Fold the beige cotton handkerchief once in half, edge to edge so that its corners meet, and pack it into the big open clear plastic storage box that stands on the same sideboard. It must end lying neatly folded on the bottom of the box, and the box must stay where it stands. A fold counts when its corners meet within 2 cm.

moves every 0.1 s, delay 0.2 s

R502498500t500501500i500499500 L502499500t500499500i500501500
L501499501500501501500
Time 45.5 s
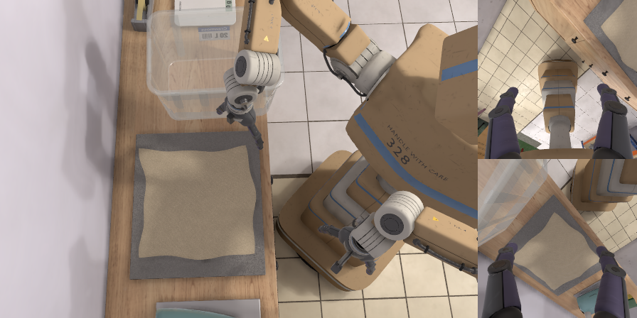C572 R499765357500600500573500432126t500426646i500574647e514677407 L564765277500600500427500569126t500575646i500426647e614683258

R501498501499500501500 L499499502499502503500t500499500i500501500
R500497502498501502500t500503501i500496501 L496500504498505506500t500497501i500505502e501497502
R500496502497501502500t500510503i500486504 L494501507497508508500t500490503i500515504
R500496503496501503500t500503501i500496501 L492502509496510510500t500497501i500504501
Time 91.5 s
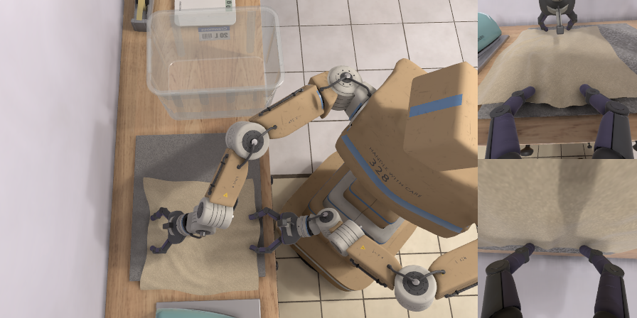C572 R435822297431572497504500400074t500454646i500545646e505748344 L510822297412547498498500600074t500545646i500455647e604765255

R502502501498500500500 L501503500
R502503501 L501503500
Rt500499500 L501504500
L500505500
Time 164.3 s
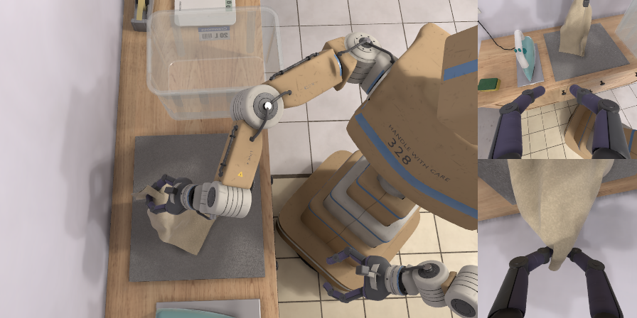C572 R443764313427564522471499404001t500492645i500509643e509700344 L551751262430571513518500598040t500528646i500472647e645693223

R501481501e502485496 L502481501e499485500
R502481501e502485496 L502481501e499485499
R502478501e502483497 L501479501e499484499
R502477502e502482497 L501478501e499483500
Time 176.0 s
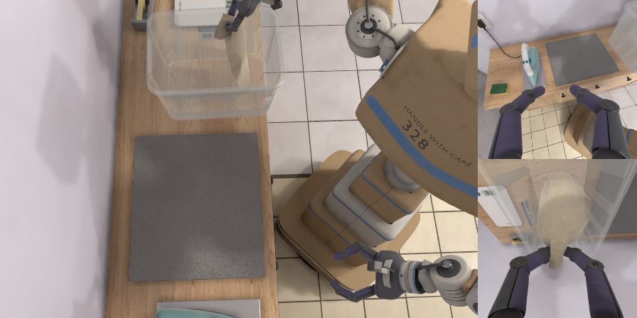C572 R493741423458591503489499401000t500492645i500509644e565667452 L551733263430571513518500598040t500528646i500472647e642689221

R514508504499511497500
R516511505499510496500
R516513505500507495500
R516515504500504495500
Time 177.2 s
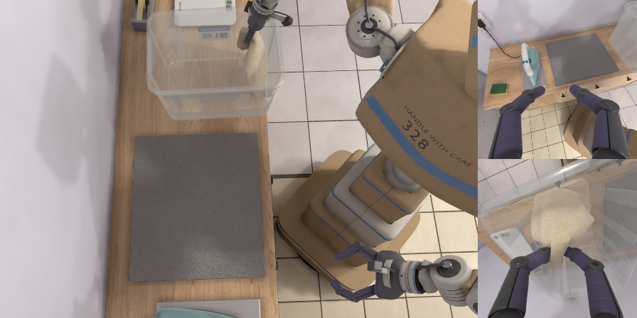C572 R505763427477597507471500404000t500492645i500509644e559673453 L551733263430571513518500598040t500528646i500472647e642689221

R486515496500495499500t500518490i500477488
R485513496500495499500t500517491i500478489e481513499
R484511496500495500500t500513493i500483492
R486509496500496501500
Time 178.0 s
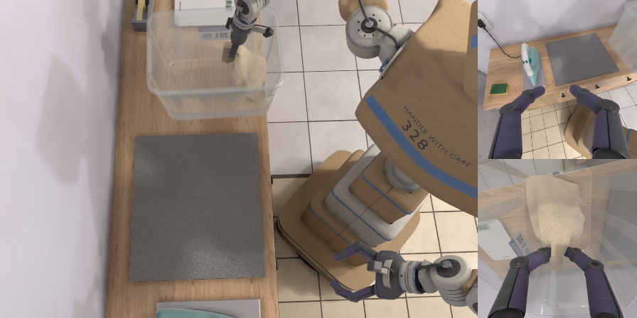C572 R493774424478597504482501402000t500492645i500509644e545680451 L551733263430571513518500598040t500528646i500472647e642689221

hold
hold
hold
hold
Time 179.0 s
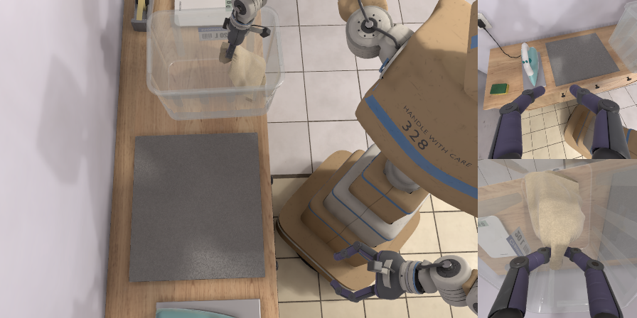C572 R491772424478597504484500401000t500492645i500509644e544680451 L551733263430571513518500598040t500528646i500472647e642689221

R484494497500496500500
R482496498500495500500
R482498498500494500500
R484500498500495501500
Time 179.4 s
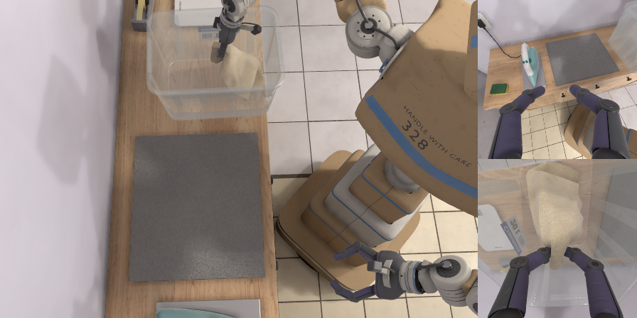C572 R483770423478597502491500400000t500492645i500509644e539681449 L551733263430571513518500598040t500528646i500472647e642689221

R486500498500496501500
R490500498500497501500
R494499499
R498499499
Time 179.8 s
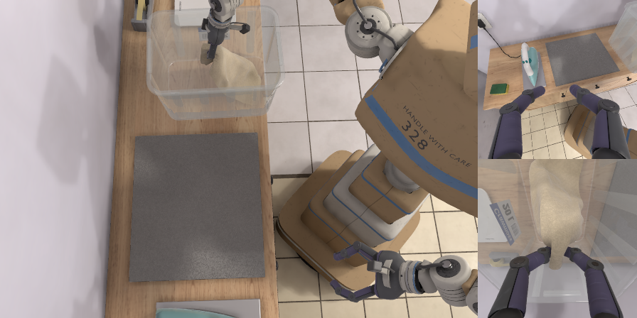C572 R476771422477597501497500400000t500492645i500509644e535682447 L551733263430571513518500598040t500528646i500472647e642689221

hold
hold
hold
R501498501500499500500
hold
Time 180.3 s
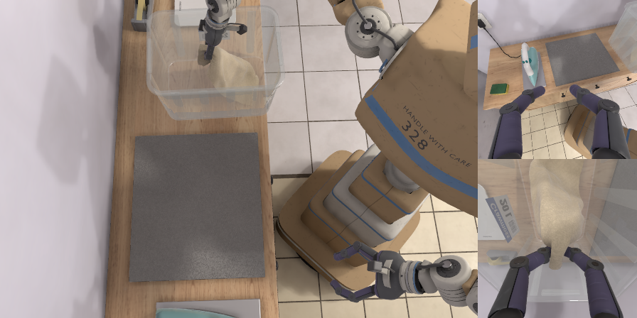C572 R476771421477597500498500400000t500492645i500509644e534683447 L551733262430571513518500598040t500528646i500472647e642689221

R501498500500500500500
hold
R503496500
R504492501500501501500
R505487502500501502500
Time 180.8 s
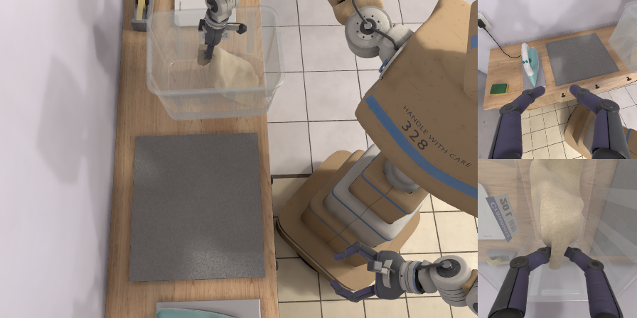C572 R476771421477597500498500400000t500492645i500509644e535682447 L551733263430571513518500598040t500528646i500472647e642689221

R507482503500501502500
R510478504500502503500
R512476505500502504500e518496507
R514476506500502504500
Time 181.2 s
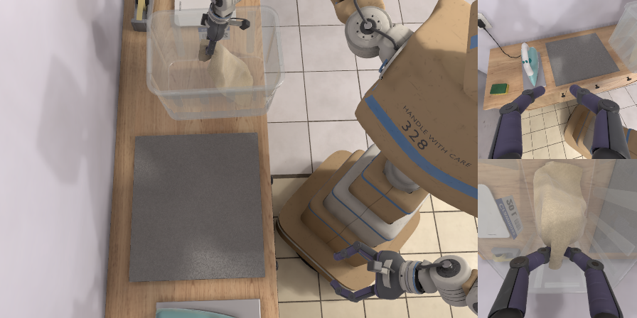C572 R478764423474597501496500400000t500492645i500509644e540680449 L551733263430571513518500598040t500528646i500472647e642689221

R516477507500502504500t500515493i500482492
R518479508500503503500t500514493i500483492
R519481509500503503500
R520483509500503503500
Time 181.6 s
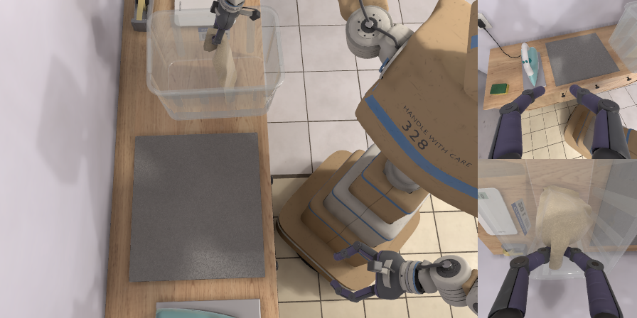C572 R484755426468595502492500400000t500492645i500509644e550677452 L551733263430571513518500598040t500528646i500472647e642689221

R522484510501503504500
R522487510501502503500
R520490509500502502500
R516492507500502502500
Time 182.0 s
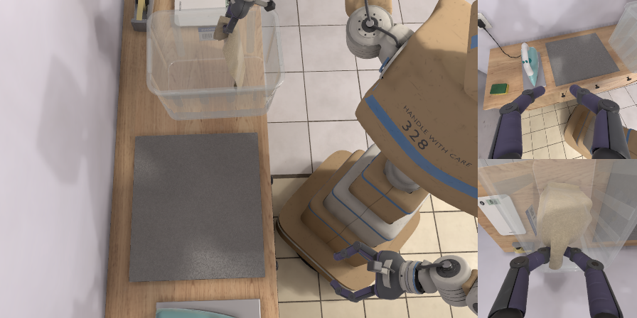C572 R492749430463593505488500401000t500492645i500509644e563675454 L551733263430571513518500598040t500528646i500472647e642689221

R512495505
R507497503
hold
hold
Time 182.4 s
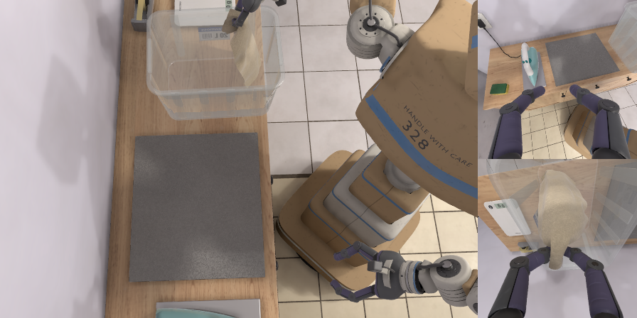C572 R497747432462592505487500401000t500492645i500509644e570674454 L551733263430571513518500598040t500528646i500472647e642689221

hold
hold
hold
hold
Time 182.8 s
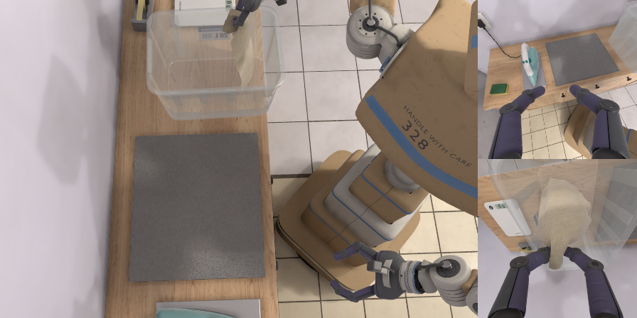C572 R497747432462592505486500401000t500492645i500509644e570674454 L551733263430571513518500598040t500528646i500472647e642689221

hold
hold
hold
hold
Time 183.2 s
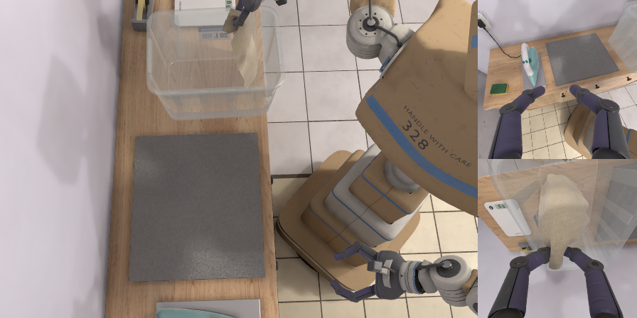C572 R497747432462592505486500401000t500492645i500509644e570674454 L551733263430571513518500598040t500528646i500472647e642689221

hold
hold
hold
hold
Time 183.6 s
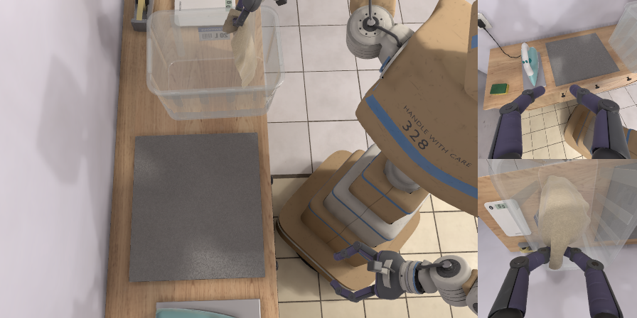C572 R497747432462592505486500401000t500492645i500509644e570674454 L551733263430571513518500598040t500528646i500472647e642689221

hold
hold
hold
hold
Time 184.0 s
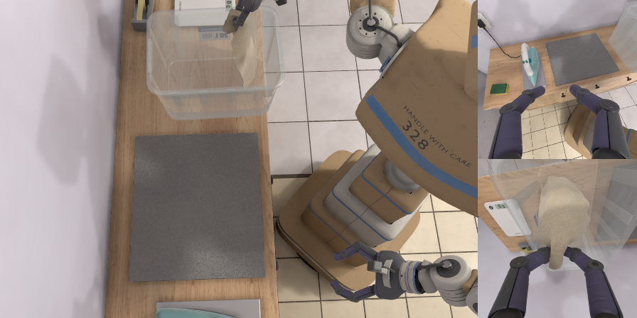C572 R497747432462592505486500401000t500492645i500509644e570674454 L551733263430571513518500598040t500528646i500472647e642689221

hold
hold
hold
hold
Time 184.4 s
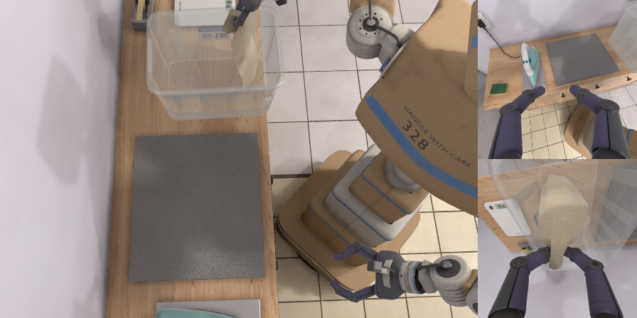C572 R497747432462592505486500401000t500492645i500509644e570674454 L551733263430571513518500598040t500528646i500472647e642689221

hold
hold
hold
hold
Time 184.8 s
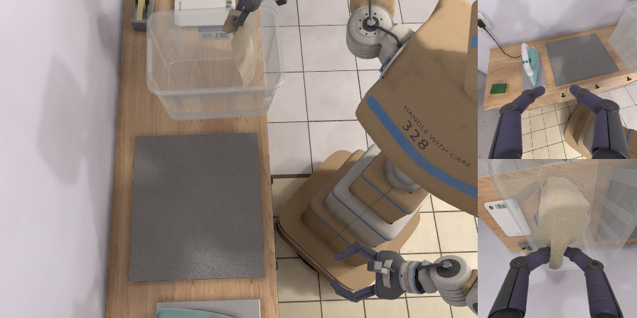C572 R497747432462592505486500401000t500492645i500509644e570674454 L551733263430571513518500598040t500528646i500472647e642689221

hold
hold
hold
hold
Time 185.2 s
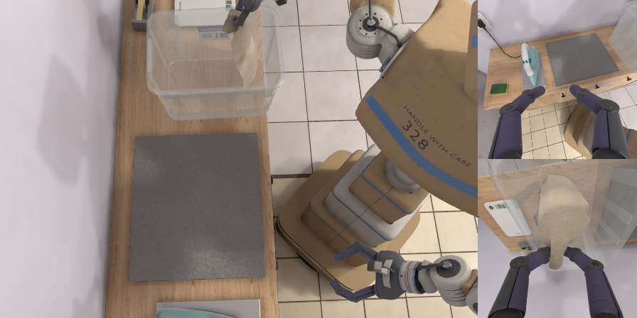C572 R497747432462592505486500401000t500492645i500509644e570674454 L551733263430571513518500598040t500528646i500472647e642689221

hold
hold
hold
hold
hold
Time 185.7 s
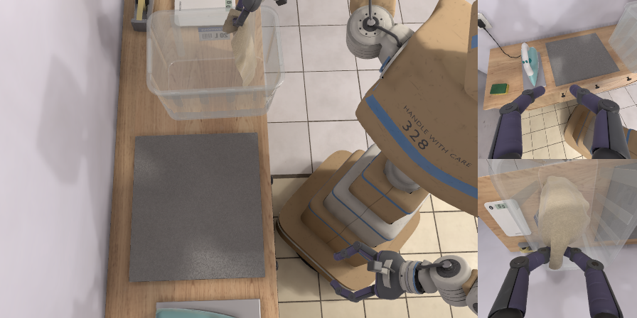C572 R497747432462592505486500401000t500492645i500509644e570674454 L551733263430571513518500598040t500528646i500472647e642689221

hold
R504499501
R507499503
R511501505e510511503
R515504506e511527506
R516508504500501500500e508537507
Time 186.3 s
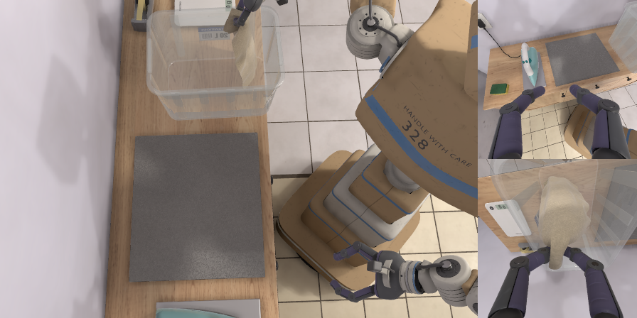C572 R498747433462592505486500401000t500492645i500509644e572676454 L551733263430571513518500598040t500528646i500472647e642689221

R514510501500501499500e503533505
R510512496500501498500e497516502
R506512491500502498500e493497500
R500510487500502498500e485485499
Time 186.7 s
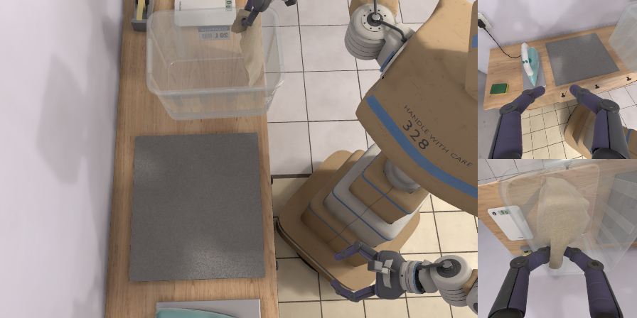C572 R504752434462592505486500401000t500492645i500509644e575689456 L551734263430571513518500598040t500528646i500472647e642689221

R496508484499501497500e478481498
R492505484499500497500e474480497
R490503485499500498500e473482495
R488502486500499498500e471483494
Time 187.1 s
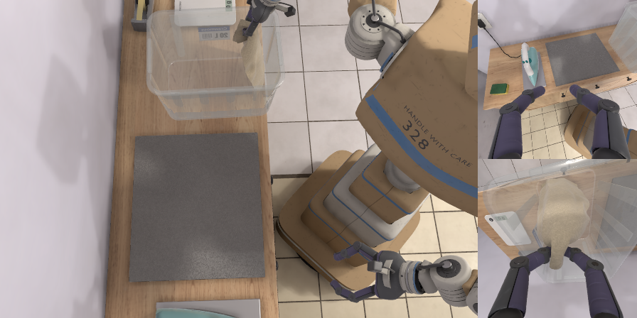C572 R502757428467594506484500401000t500492645i500509644e567681456 L551734262430571513518500598040t500528646i500472647e642689221

R487502487500499498500e473485494
R486503488499498499500
R485503489499498499500
R485504491500498499500
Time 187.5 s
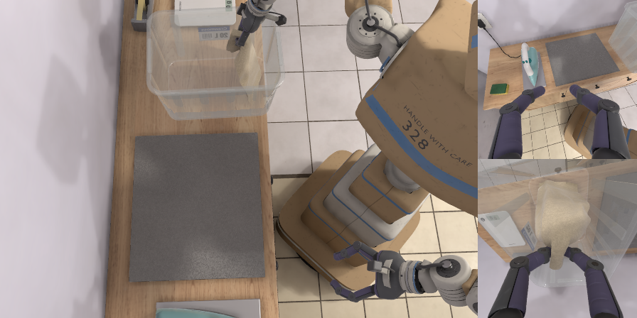C572 R497758423470595505484500401000t500492645i500509644e555676453 L551734263430571513518500598040t500528646i500472647e642689221

R485505493500497498500
R485506495500497498500
R485507497500497499500
R484508499500497499500
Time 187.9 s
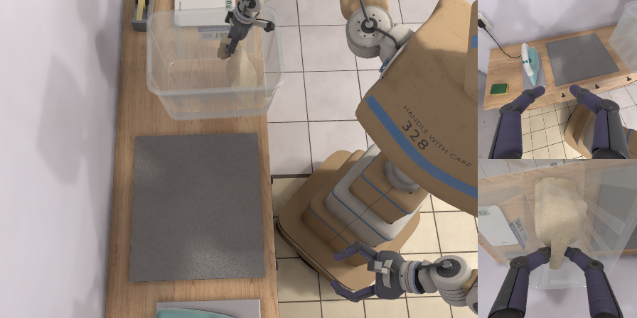C572 R490761419472596503488500401000t500492645i500509644e546678451 L551733263430571513518500598040t500528646i500472647e642689221

R484508500500497499500
R485509501500497499500
R486509502500497499500
R487509502500497499500
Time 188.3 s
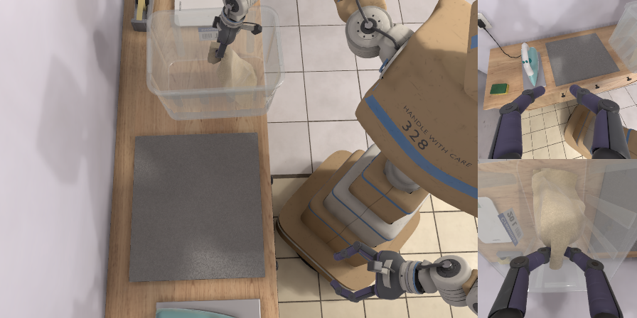C572 R482765418474597502493500400000t500492645i500509644e539680449 L551733263430571513518500598040t500528646i500472647e642689221

R488508502500497500500
R492506502
R495503502
hold
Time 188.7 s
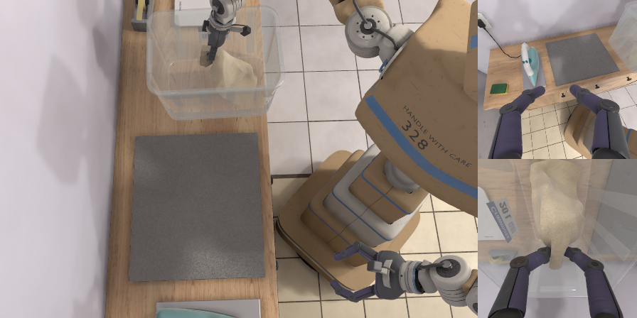C572 R476770419476597501497500400000t500492645i500509644e535682447 L551733263430571513518500598040t500528646i500472647e642689221

hold
hold
hold
hold
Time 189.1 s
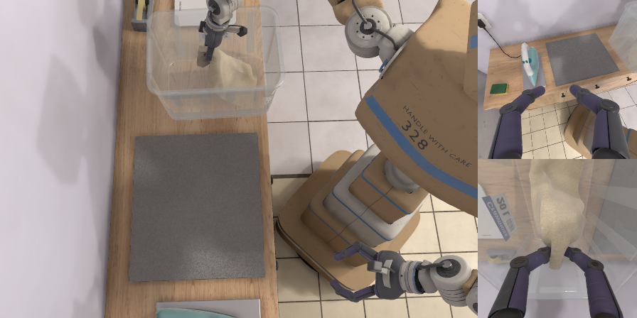C572 R475771420475597501497500400000t500492645i500509644e534682447 L551733263430571513518500598040t500528646i500472647e642689221

hold
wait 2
R501499500
R499501500500499500500
R497503499
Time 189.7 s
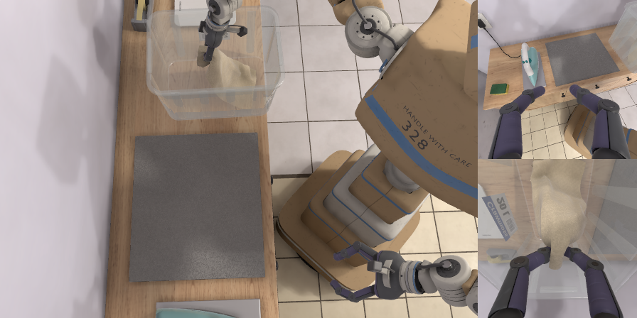C572 R475771420475597501497500400000t500492645i500509644e534682447 L551733263430571513518500598040t500528646i500472647e642689221

R493507499500499501500
R490511499500499503500
R488513499500498503500
R488515499500498503500t500515493i500481491
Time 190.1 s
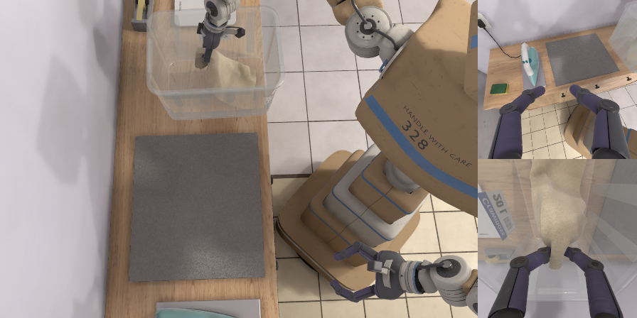C572 R472774419474597500498500400000t500492645i500509644e532684446 L551733262430571513518500598040t500528646i500472647e642689221

R489516500500498503500t500514493i500483492
R490516500500498504500t500517491i500479489
R490517500500498504500t500520489i500474486
R491517500500499504500t500523487i500471483
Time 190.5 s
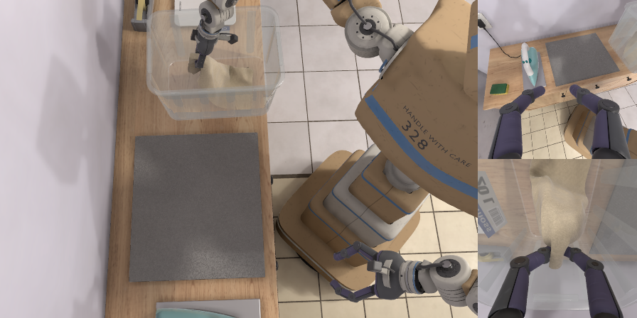C572 R466782419470595500502500400000t500492645i500509644e528686444 L551733263430571513518500598040t500528646i500472647e642689221

R492518501500499504500t500525485i500467479
R493518501500499504500t500528482i500464475
R494517500500498504500t500529481i500462473
R496515500500498504500
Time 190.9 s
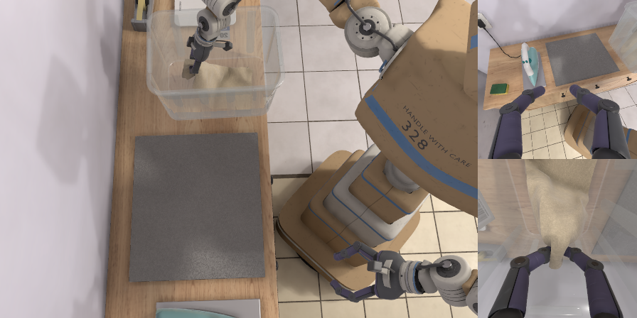C572 R461790419465594499503500400000t500492645i500509644e524689441 L551733263430571513518500598040t500528646i500472647e642689221

R498512500t500527483i500464476
R499507501499500502500t500524485i500468480
R500502500t500519490i500475487
Rt500514493i500483492
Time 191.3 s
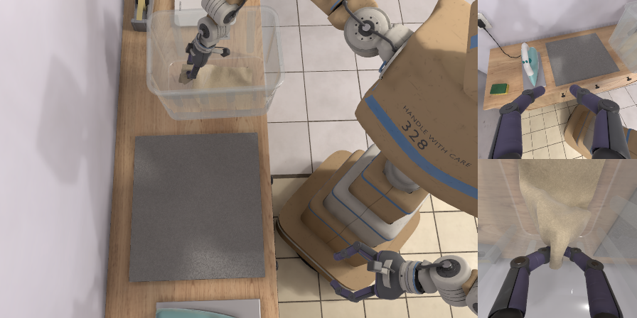C572 R460796419462592498505500400000t500492645i500509644e522692439 L551733263430571513518500598040t500528646i500472647e642689221

hold
Rt500514493
hold
hold
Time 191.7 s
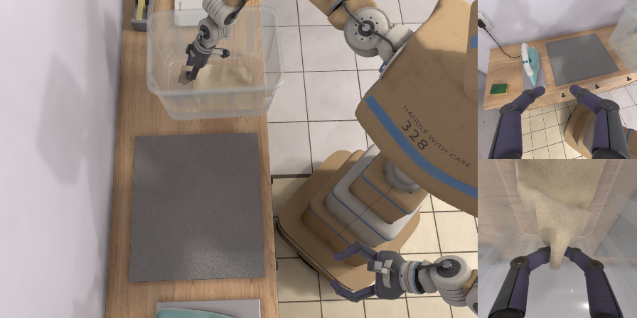C572 R459797419461592498505500400000t500492645i500509644e522692439 L551733263430571513518500598040t500528646i500472647e642689221

R504495501
R508491501501500499500
R513486501501500498500
R517482501500500498500
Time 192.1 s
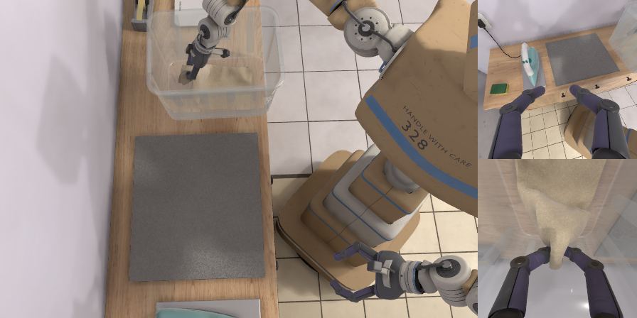C572 R461795420462592498505500400000t500492645i500509644e523691440 L551733263430571513518500598040t500528646i500472647e642689221

R520480501500500497500e516493511
R523479502500500497500e517493511
R524479502500500497500t500517491i500478489
R523480502500500496500t500520489i500474486
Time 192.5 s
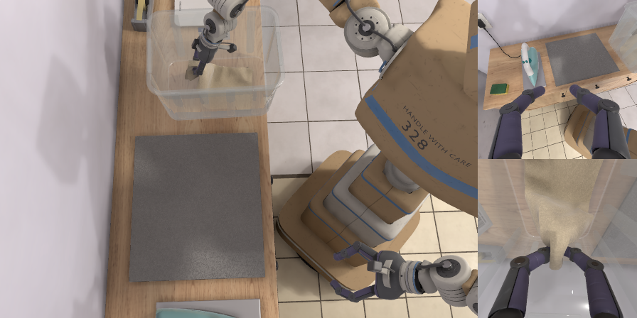C572 R467789420465594499505500400000t500492645i500509644e530687445 L551733263430571513518500598040t500528646i500472647e642689221

R524481502500500496500t500523486i500470482
R524482502500500496500t500526484i500467478
R526482502500500496500t500525485i500468480
R526483502500500496500i500467479
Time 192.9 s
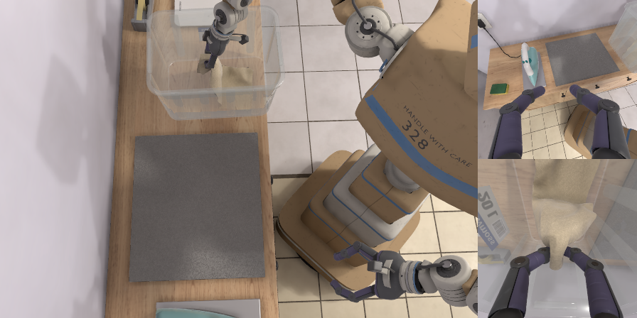C572 R479780421470595499505500400000t500492645i500509644e537682448 L551734263430571513518500598040t500528646i500472647e642689221

R526484502500499497500t500528482i500464475
R526484502500500497500t500529481i500462473
R527484502500500496500t500525485i500468480
R527485501500500496500t500519490i500475487
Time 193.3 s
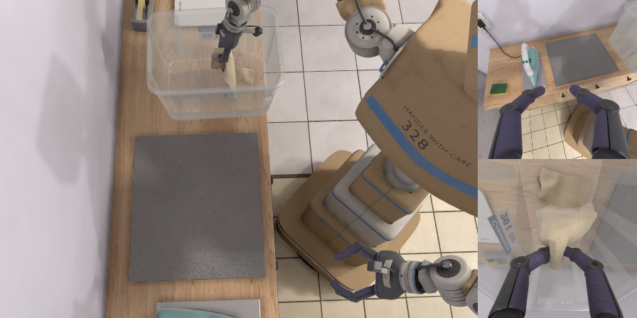C572 R488774422474597499505500400000t500492645i500509644e545676450 L551733263430571513518500598040t500528646i500472647e642689221

R527485501500500497500t500517491i500477489
R527485502500500497500t500514493i500482492
R525486502500500497500
R524487502500500497500
